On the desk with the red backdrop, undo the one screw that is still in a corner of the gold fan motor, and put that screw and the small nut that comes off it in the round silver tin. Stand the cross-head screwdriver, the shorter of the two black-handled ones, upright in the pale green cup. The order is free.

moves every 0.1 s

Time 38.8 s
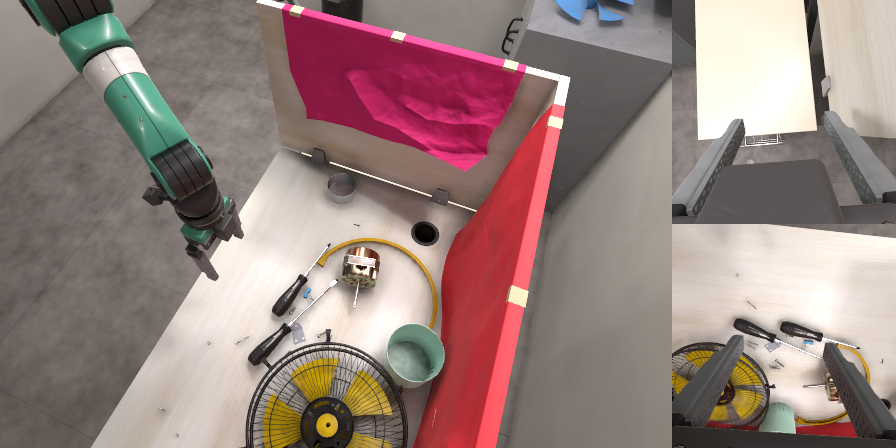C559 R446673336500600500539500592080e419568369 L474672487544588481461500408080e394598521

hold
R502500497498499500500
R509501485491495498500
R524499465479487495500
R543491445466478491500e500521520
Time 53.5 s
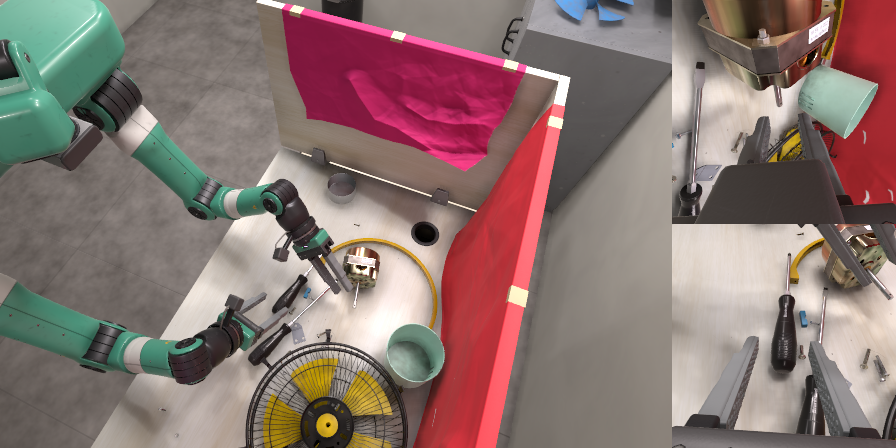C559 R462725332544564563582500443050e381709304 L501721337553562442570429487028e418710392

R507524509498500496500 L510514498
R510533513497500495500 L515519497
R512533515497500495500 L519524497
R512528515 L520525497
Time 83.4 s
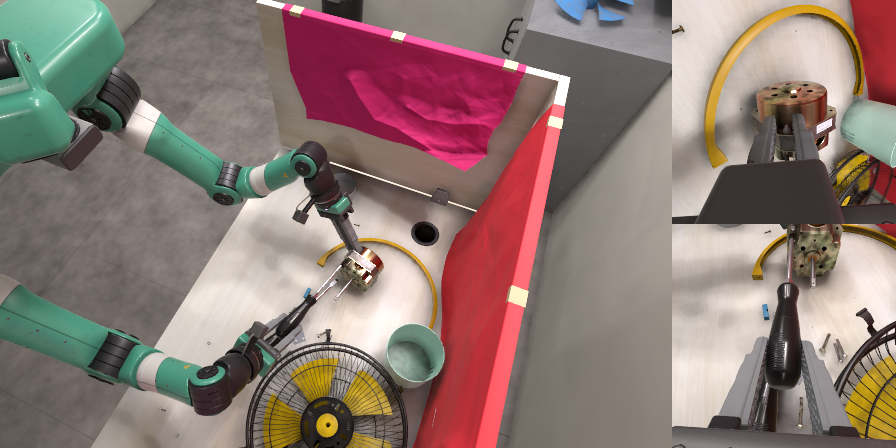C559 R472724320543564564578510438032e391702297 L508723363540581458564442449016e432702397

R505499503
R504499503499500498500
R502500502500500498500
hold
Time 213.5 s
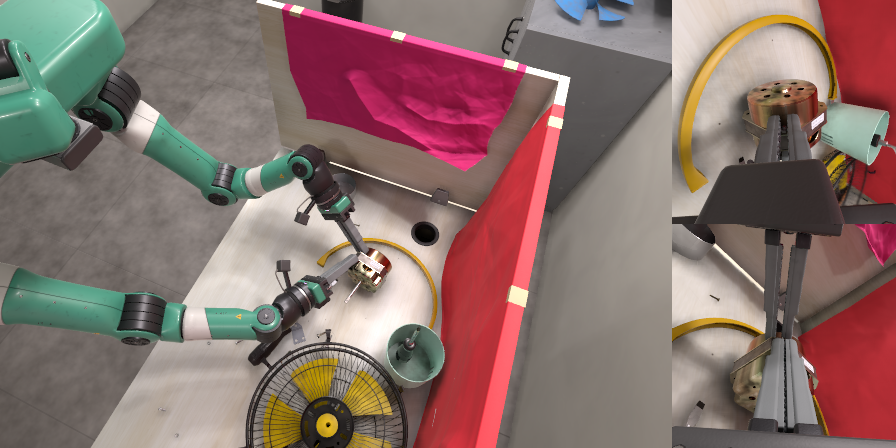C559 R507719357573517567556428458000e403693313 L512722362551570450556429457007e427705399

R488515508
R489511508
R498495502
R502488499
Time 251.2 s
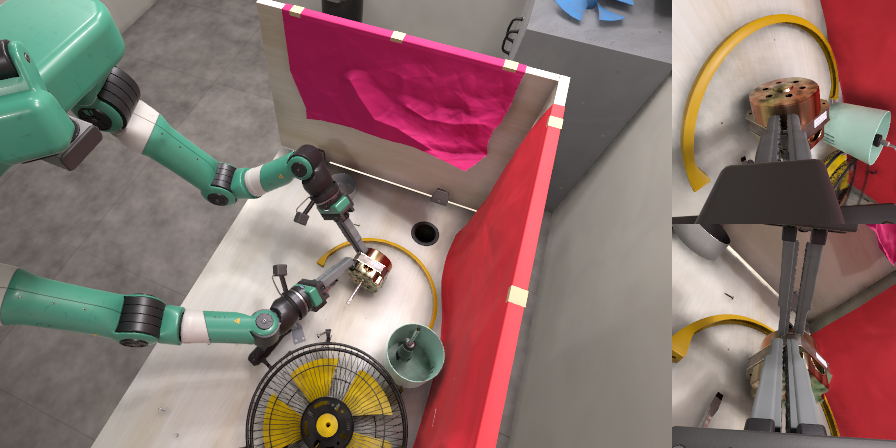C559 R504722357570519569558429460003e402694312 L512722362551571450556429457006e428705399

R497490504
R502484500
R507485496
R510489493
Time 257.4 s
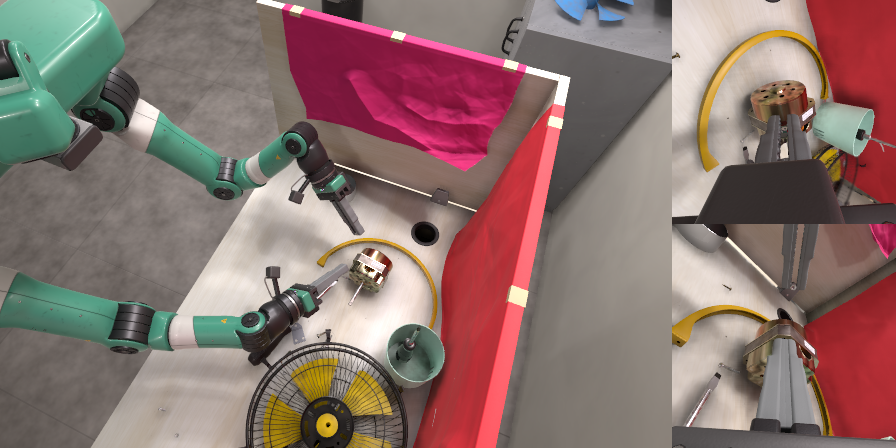C559 R501718351572524565559429461000e396700310 L510712369551570450556429457006e430704402

R486477509
R487479509
R489482508
R493488506
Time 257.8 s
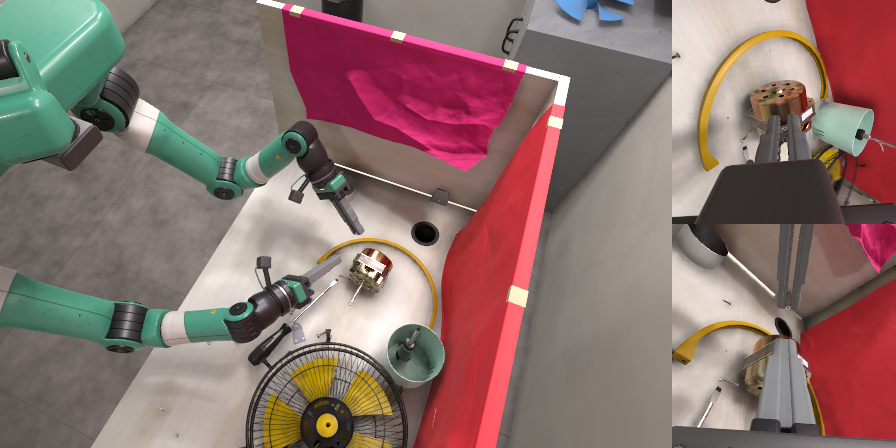C559 R497712353572524565559429461000e392703312 L510712369551570450556429457006e430704402

R496493503
hold
hold
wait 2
R495498499 L499502504498497502500
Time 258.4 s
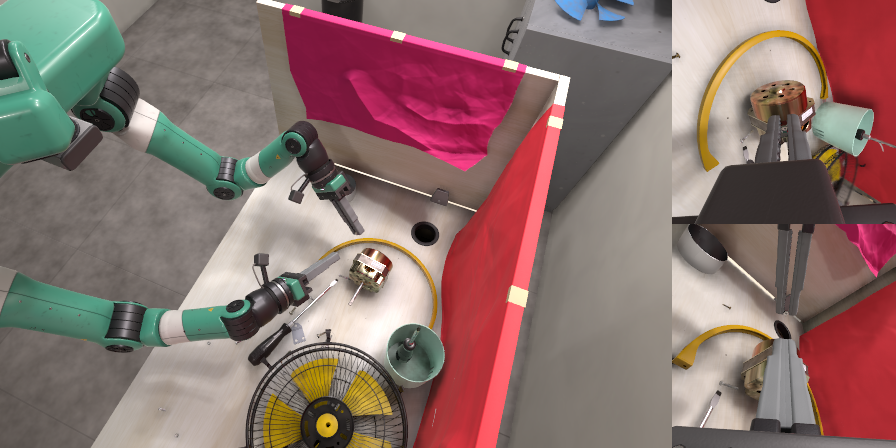C559 R496710354572524565559429461000e392703312 L510712369551570450556429457006e430704402

R489496498 L498504509496493505500
R477491495 L496508519493485510500
R466487493 L493511528490477514500
R457483490 L491513536487470517500
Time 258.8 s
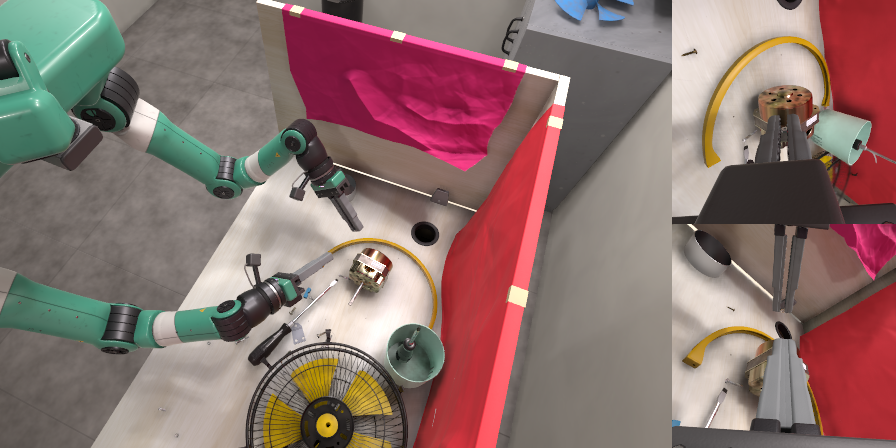C559 R491708353572524565559429461000e387706311 L509714374551571452565432468006e429704404

R451481490 L489513540485466518500
R449481489 L490510542483463517500
R452482490 L491507542482462516500
R461485492 L491504543481461515500
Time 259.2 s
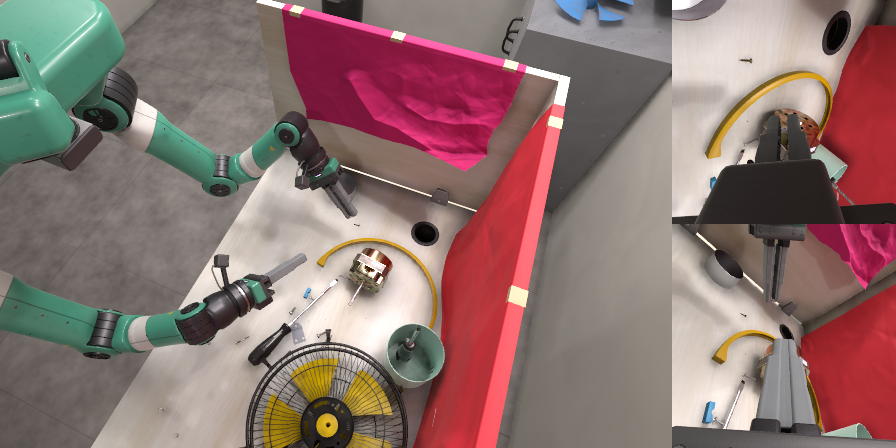C559 R477703350572524565559429461000e376711310 L506717386554573459582443505006e425707407

R471489494 L491503543481460514500
R483493497 L492503543481459512500
L492505543481459511500
L491508543481459510500
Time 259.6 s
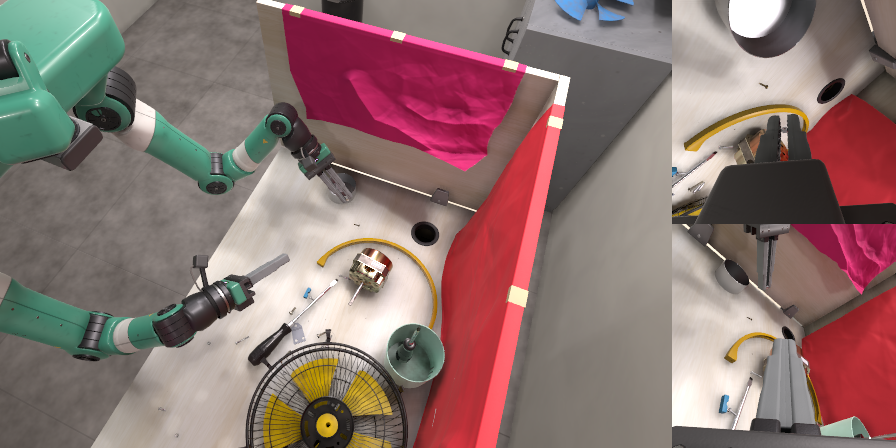C559 R470700348572524565559429461000e372713310 L503718398559574468577460549006e421709410

L491511544481459510500
L489515543482460510500
L489516540484463509500
L490515532487470507500
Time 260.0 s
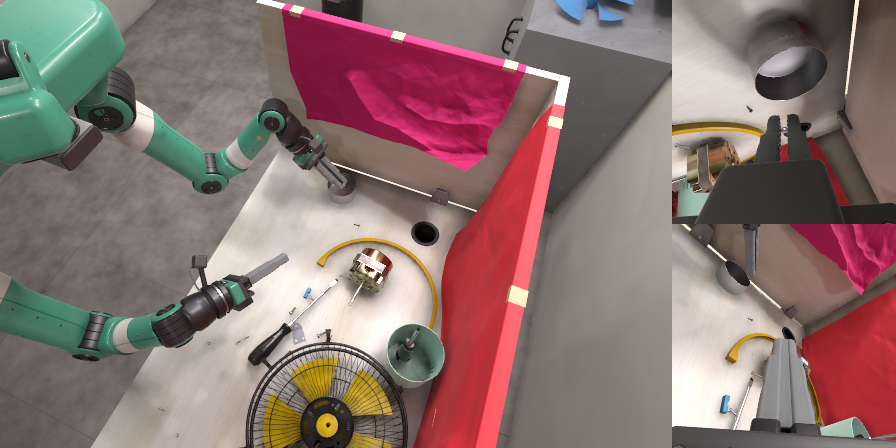C559 R469700348572524565559429461000e371713310 L500722411562575479553480582006e416711412

L493512524491477505500
L495508514
hold
L499501503499497501500
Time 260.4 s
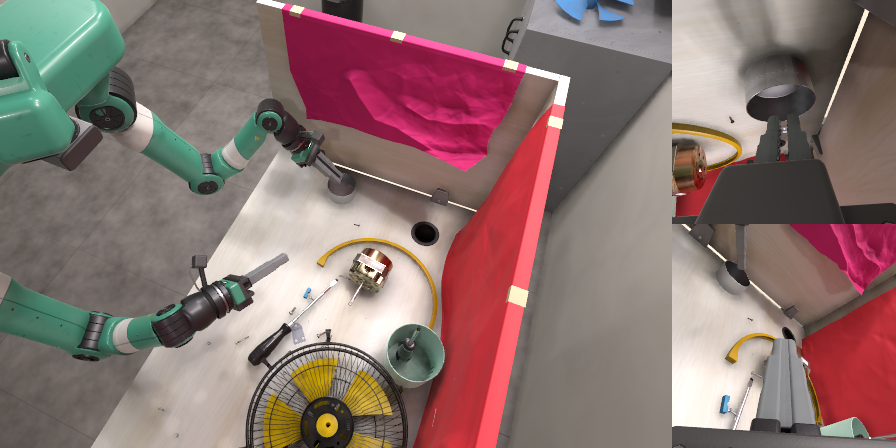C559 R469700348572524565559429461000e372713310 L498725417563576485536488592006e413712412

hold
hold
hold
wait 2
L501503499
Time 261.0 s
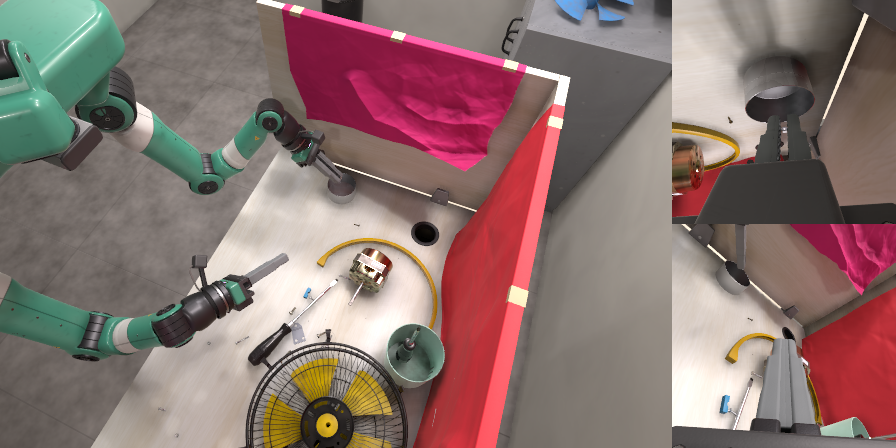C559 R469700348572524565559429461000e371713310 L498725418563577486535489593006e413712412

L503507499
L505515498
L508522498
L509527498
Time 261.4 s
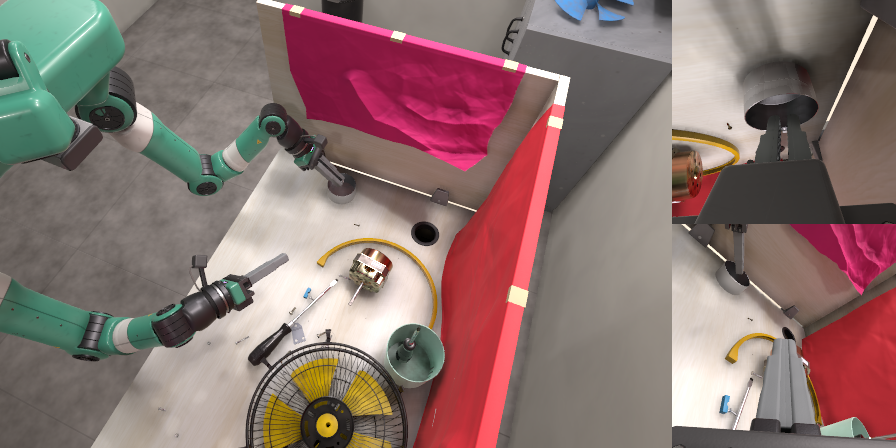C559 R469700348572524565559429461000e371713310 L500729417562577485535489593006e413712411

L509529498
L506525499
L504519499
L501512500
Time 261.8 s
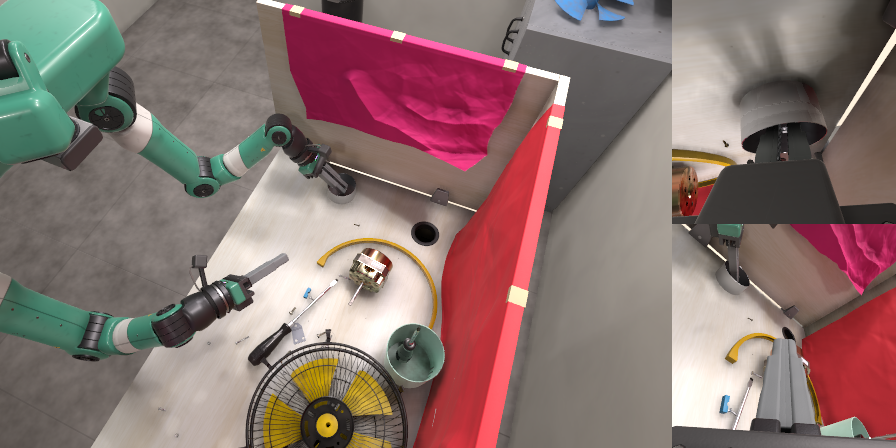C559 R469700348572524565559429461000e371713310 L502737417562577485535489593006e411713410

L500508500
L500504500
L500502500500500500510
L500501500500500500506
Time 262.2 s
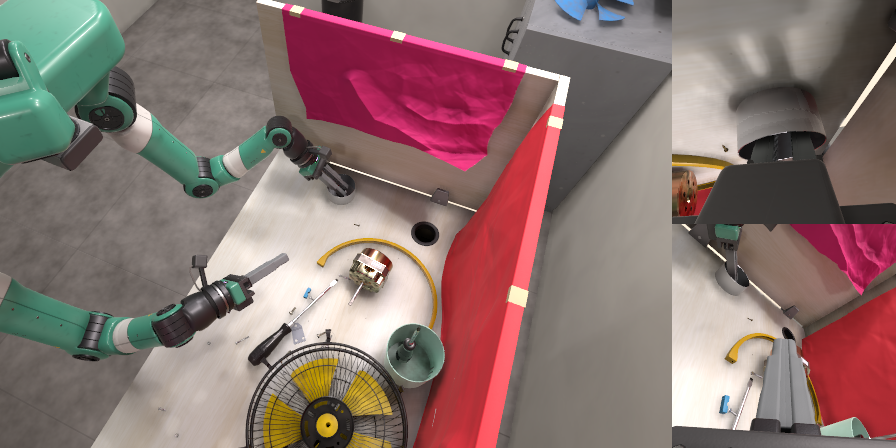C559 R469700348572524565559429461000e371713310 L502738417563577485535489593016e410713410

hold
R499500499
hold
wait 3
L498497500
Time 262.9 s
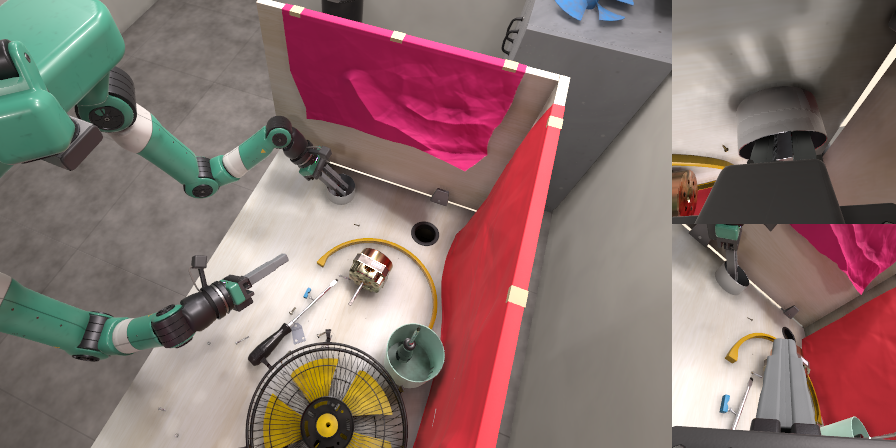C559 R469700348572524565559429461000e371713310 L502738417563576485535489593012e410713410

L497491500
L494478501
L493467501
L491462495499502499500
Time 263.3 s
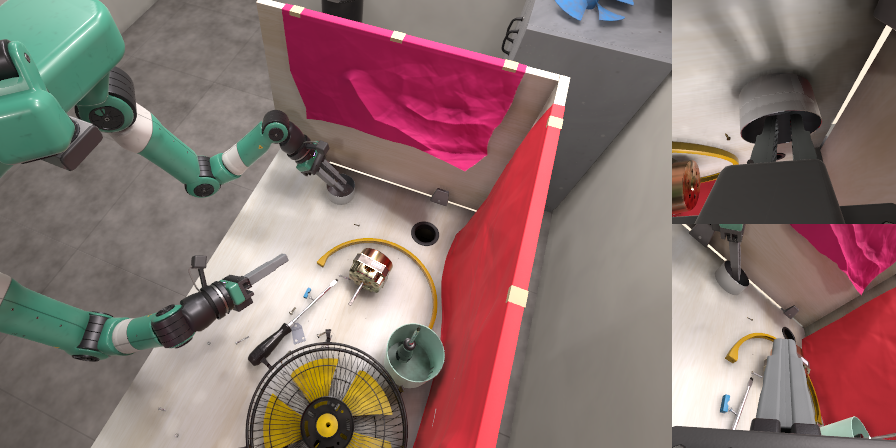C559 R469700348572524565559429461000e371713310 L500732417563577486535489593012e411713411

L490463484498504499500
L491474462496507497500
R500500500 L493485440494511496500
L494496422493513495500
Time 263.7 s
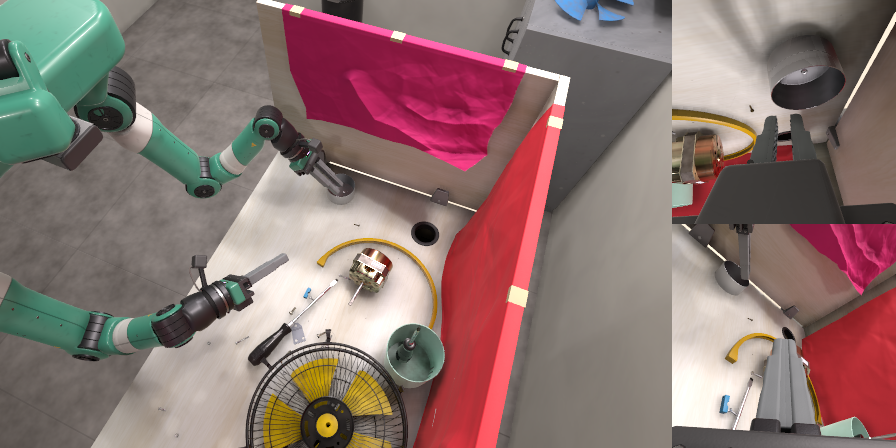C559 R469700348572524565559429461000e371713310 L498724406564574478541491591012e412713410

L495500414492515495500
L494502412492515494500
L495503412491515494500
L496506417492514495500
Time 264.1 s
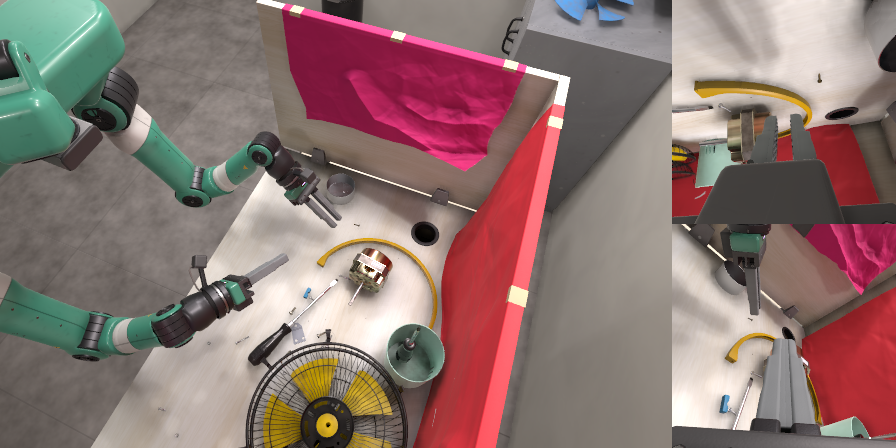C559 R469700348572524565559429461000e371713310 L497724380563568463554495584012e408714404

L499510424492512496500
L503515436493508497500
L506519448494505497500
L507518462495503498500
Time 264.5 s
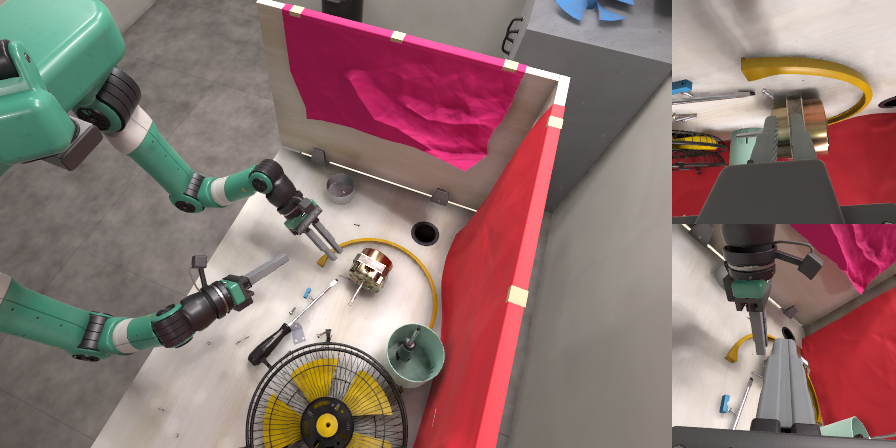C559 R469700348572524565559429461000e371713310 L497729361562563453561499579012e406715400

L506515474
L504509485
hold
hold
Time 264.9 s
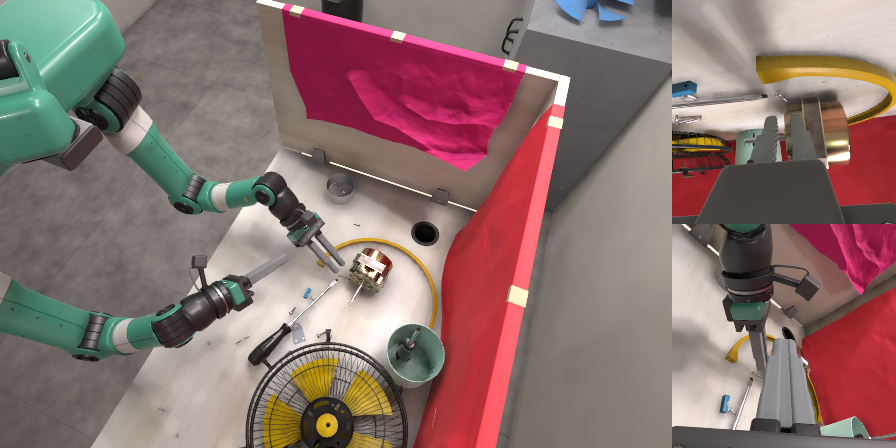C559 R469700348572524565559429461000e371713310 L498732355562562451562500579012e405715399

hold
hold
L501502499
L503504498
L506509495
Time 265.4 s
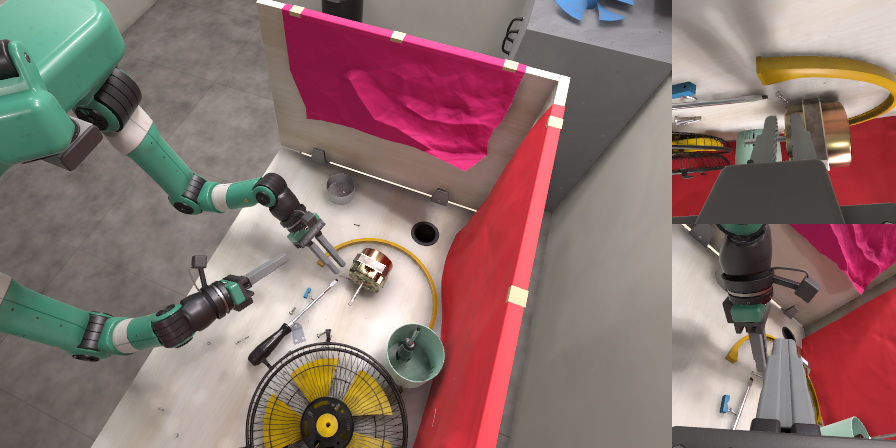C559 R469700348572524565559429461000e371713310 L499732355562562451562500579012e406715399

L509512493
L510515493
L509515493
L506513495
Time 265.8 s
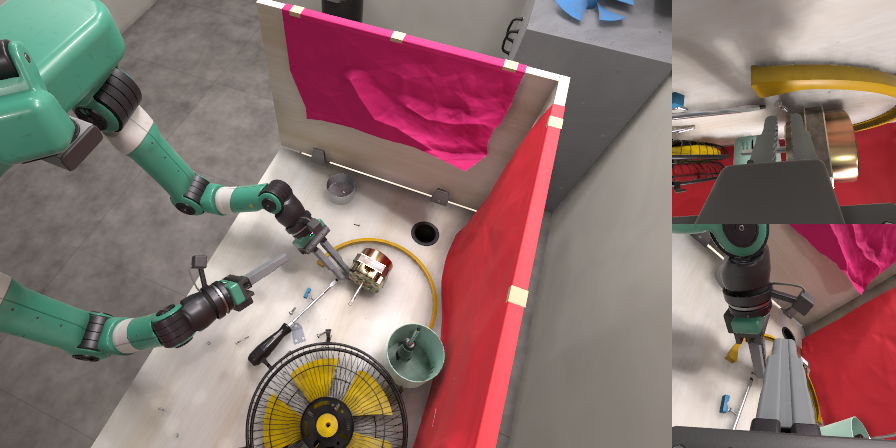C559 R469700348572524565559429461000e371713310 L502736353562562451562500578012e407714398

L504510497
L502507499
L501505500
hold
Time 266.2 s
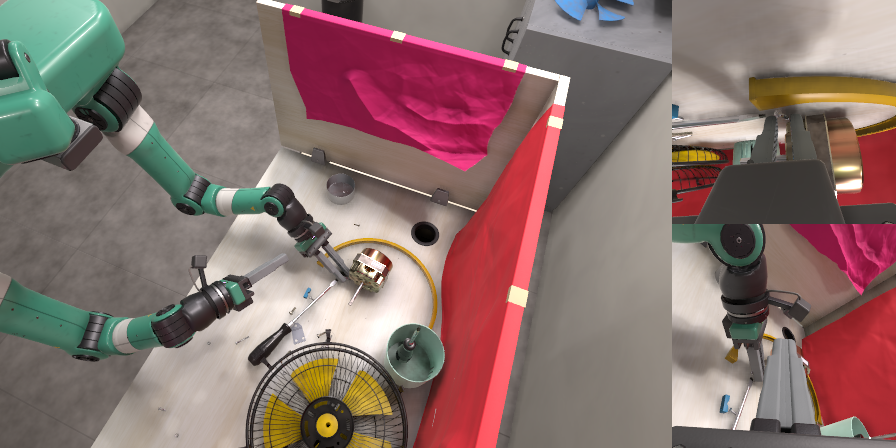C559 R469700348572524565559429461000e371713310 L502739352562562451562500579012e407714398

hold
hold
L500500500500500500488
hold
hold
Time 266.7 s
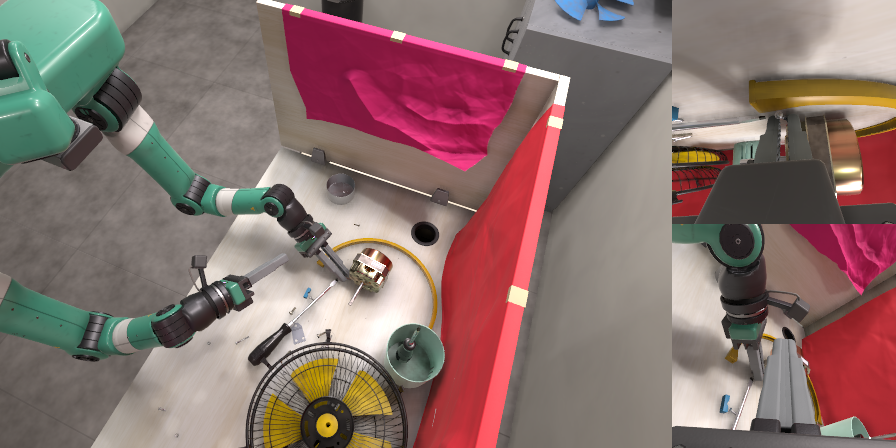C559 R469700348572524565559429461000e371713310 L502739352562562451562500579003e407714398

hold
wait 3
L500499500
L499497500
L499493500
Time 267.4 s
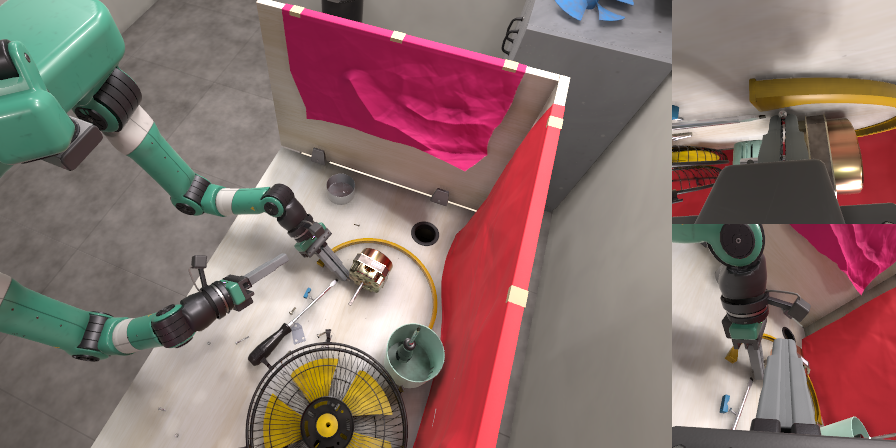C559 R469700348572524565559429461000e371713310 L502738352562562451562500579003e407714398

L498488502
L495482506
L492476512
L489473517
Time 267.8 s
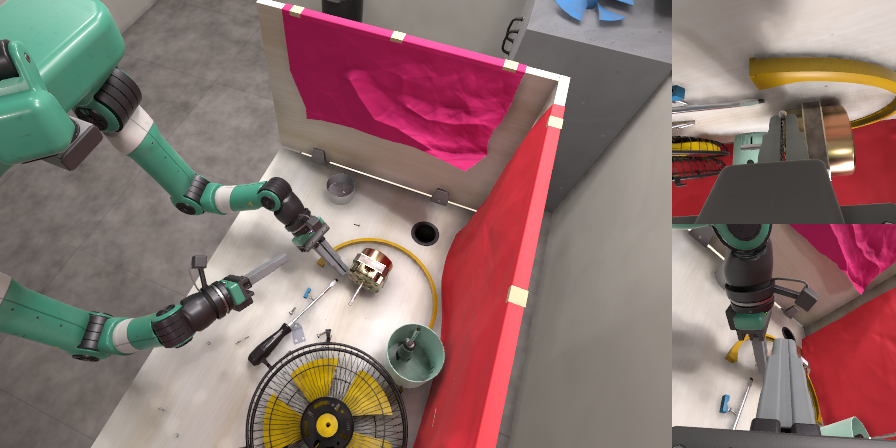C559 R469700348572524565559429461000e371713310 L501733354562562451562500579003e407714398

L488472519
L490476517
L493482513
hold
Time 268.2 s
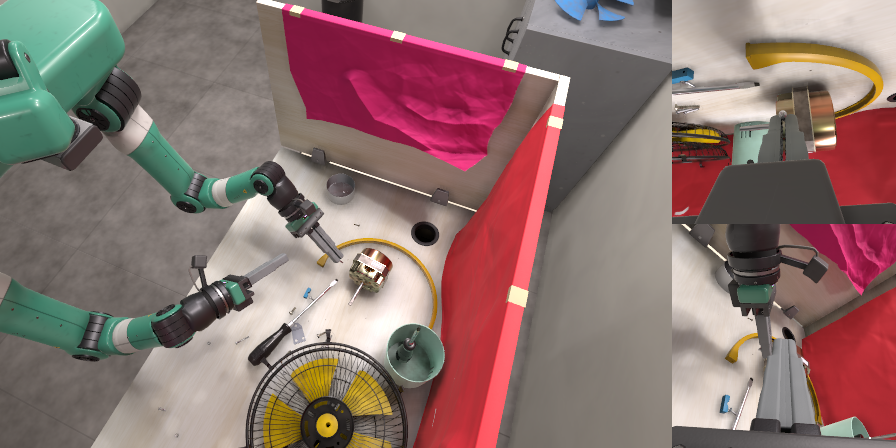C559 R469700348572524565559429461000e371713310 L498726359562562451562500579003e407714400

L498495504
L499498501
hold
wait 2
L500499508501499500500
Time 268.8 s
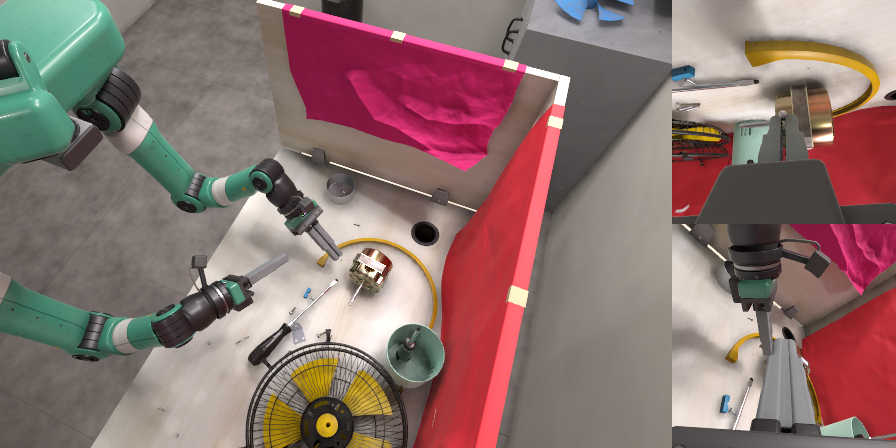C559 R469700348572524565559429461000e371713310 L497725360562562451562500579003e407714400

L500498518501497501500
L500495537503494502500
L500493555504491503500
L500493569505488504500
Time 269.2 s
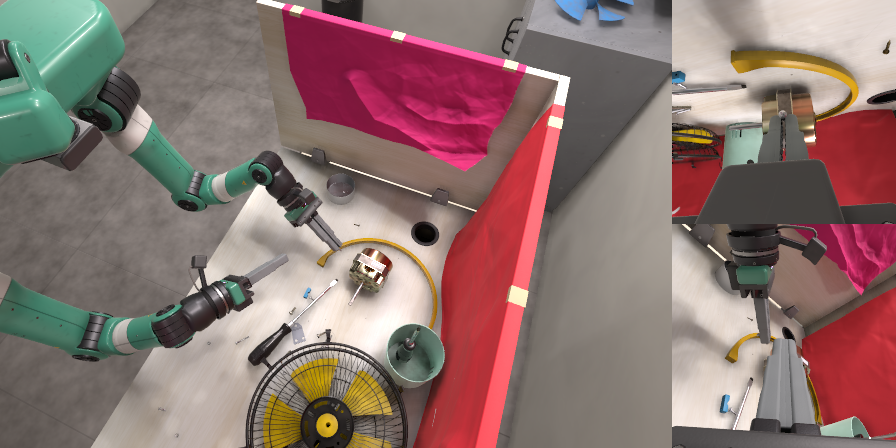C559 R469700348572524565559429461000e371713310 L497724368563563455558499581003e407714401

L501494576506487505500
L502498578506485506500
L503501577506485507500
L504504577506484507500
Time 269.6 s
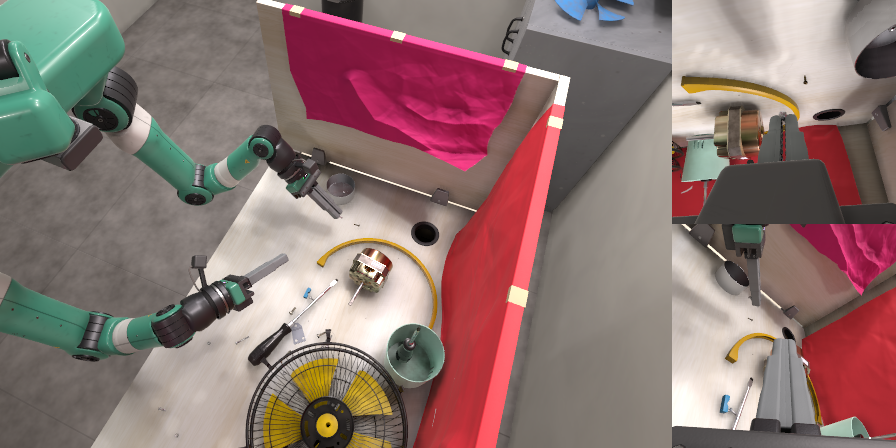C559 R469700348572524565559429461000e371713310 L498723388565568466548498587003e409714406

L504506575506484508500
L505511567506485507500
L505516555505488506500
L506525536503492504500
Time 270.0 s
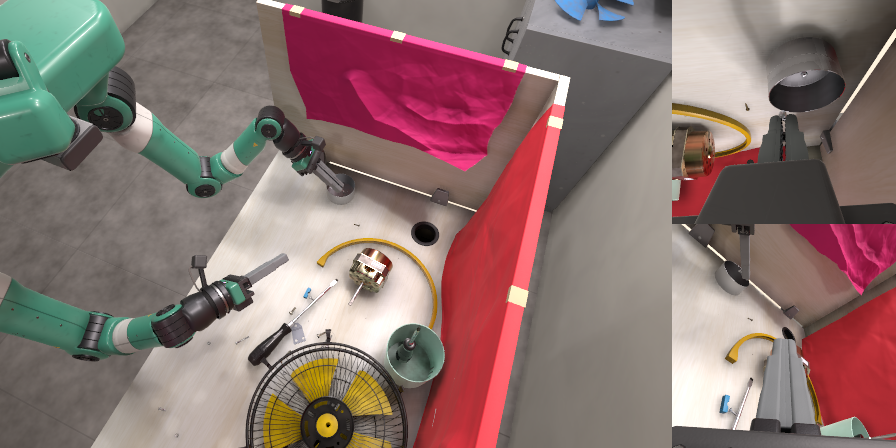C559 R469700348572524565559429461000e371713310 L499726411563575481533495594003e413712410

L507532519502495502500
L505532507
L503527502
L501518500
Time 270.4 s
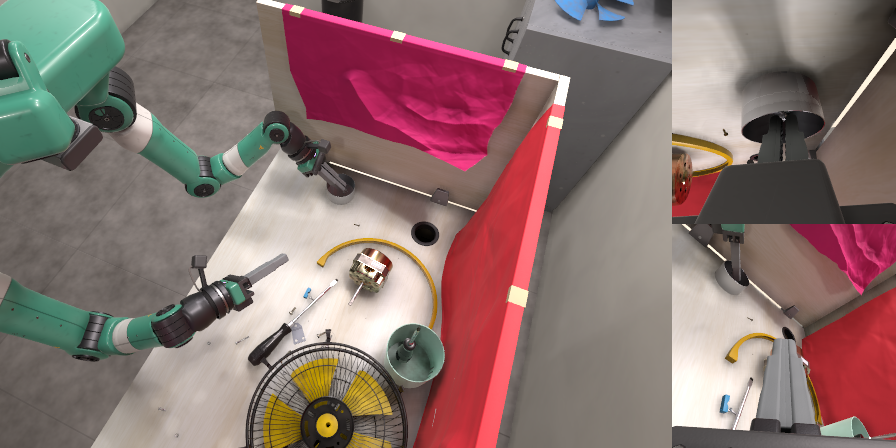C559 R469700348572524565559429461000e371713310 L501734416563577485529494595003e411713410

L501511500
L501506500
L501503500500500500510
L500502500500500500508
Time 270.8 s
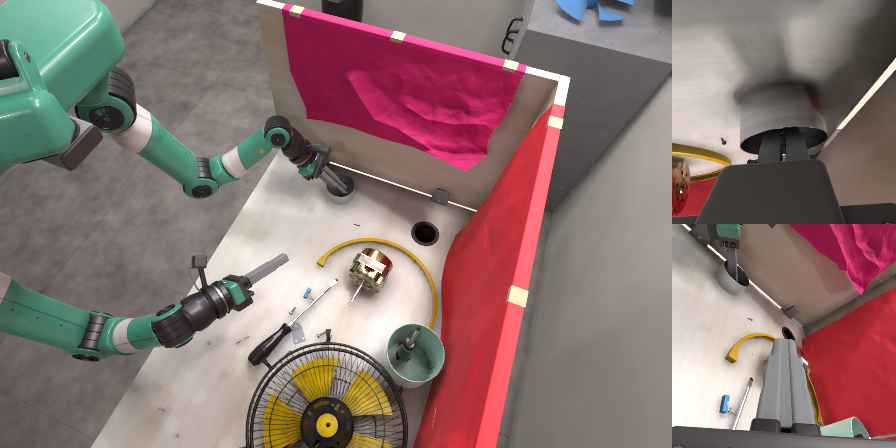C559 R469700348572524565559429461000e371713310 L502737416563576485529494595008e410713410

hold
hold
hold
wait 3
R500500500500500500540 L499496500
